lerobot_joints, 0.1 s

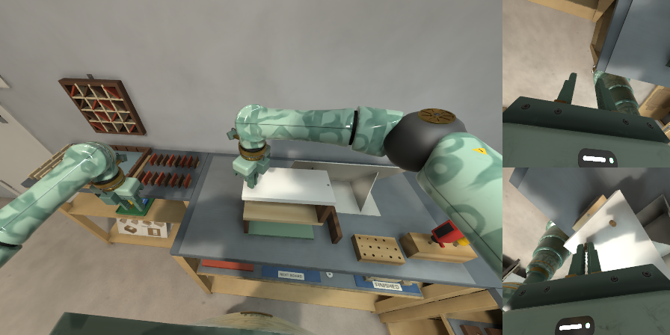R joints 91 4 -100 77 120 -96 43, 454 32 308, 1 0 -100, 86 -51 1, 6. L joints 18 55 -17 106 102 -125 67, 385 404 237, 1 0 -100, 0 -100 0, 36. Torso joints 493. Base. Head 5 46. Camera 105 7 733, 70 6 -72, 8 -100 0
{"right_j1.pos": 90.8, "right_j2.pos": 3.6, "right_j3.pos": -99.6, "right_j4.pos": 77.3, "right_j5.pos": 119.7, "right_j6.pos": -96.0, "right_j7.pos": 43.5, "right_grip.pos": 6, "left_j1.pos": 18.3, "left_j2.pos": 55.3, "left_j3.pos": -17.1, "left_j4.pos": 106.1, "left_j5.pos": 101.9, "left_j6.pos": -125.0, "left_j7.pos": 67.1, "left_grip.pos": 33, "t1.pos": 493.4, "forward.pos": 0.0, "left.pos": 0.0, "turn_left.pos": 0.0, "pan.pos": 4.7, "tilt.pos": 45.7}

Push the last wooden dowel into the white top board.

{"right_j1.pos": 90.6, "right_j2.pos": 3.7, "right_j3.pos": -99.7, "right_j4.pos": 77.5, "right_j5.pos": 119.5, "right_j6.pos": -95.9, "right_j7.pos": 43.5, "right_grip.pos": 0, "left_j1.pos": 18.4, "left_j2.pos": 55.3, "left_j3.pos": -17.1, "left_j4.pos": 106.1, "left_j5.pos": 101.9, "left_j6.pos": -125.0, "left_j7.pos": 67.1, "left_grip.pos": 33, "t1.pos": 493.3, "forward.pos": 0.0, "left.pos": 0.0, "turn_left.pos": 0.0, "pan.pos": 4.6, "tilt.pos": 45.7}
